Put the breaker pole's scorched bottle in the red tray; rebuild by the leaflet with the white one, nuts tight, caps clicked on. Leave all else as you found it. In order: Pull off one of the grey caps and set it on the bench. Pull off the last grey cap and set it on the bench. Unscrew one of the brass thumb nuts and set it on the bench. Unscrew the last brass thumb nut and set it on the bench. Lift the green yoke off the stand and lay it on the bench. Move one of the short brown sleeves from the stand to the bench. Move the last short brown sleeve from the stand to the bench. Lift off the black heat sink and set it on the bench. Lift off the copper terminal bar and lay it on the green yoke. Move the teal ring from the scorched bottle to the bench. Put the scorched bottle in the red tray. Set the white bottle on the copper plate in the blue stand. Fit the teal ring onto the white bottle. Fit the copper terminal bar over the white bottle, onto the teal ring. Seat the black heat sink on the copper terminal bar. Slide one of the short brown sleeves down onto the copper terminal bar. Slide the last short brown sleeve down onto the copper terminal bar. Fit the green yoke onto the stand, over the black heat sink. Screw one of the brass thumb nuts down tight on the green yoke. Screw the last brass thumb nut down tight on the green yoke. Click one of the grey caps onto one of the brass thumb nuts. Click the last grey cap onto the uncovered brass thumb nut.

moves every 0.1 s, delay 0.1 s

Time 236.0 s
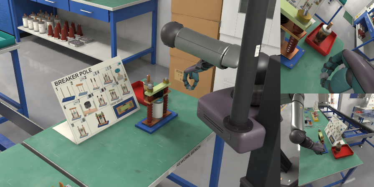C529 R565701641500600500424500565011t515532624i524557625m506557625r490541557l478541552e535611572

R456447477e477463452
R452451476r500501499
R448458474
R447466474
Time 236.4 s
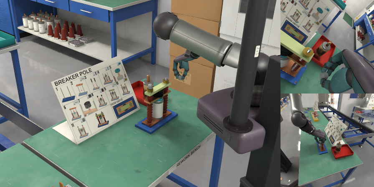C529 R550684634500600500424500565011t515532624i524557625m506557625r490542556l478541551e527597557

R455478478e487484456
R467488483
R481495490
hold
